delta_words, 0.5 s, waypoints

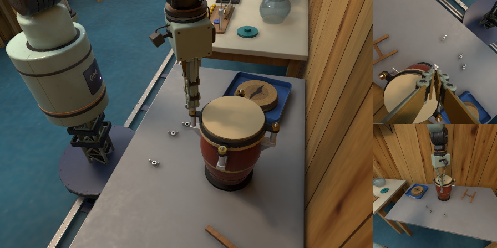R -16 493 572, 0 100 0, -24 0 97, 3. Base. Camera 1470, -5 72 70, 100 7 0

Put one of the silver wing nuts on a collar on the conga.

R left 1 down 2 cw 29 open 15 B500500500
